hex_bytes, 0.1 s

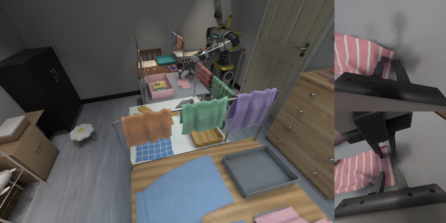R 184 786 1605, -73 68 -9, -6 7 100, 29. L 111 790 1600, 3 100 -6, -7 7 100, 29. Base. Camera 1583, -4 64 77, 100 6 0

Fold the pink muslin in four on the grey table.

7F77F980C800800800C348027F180C800800800C34800800800
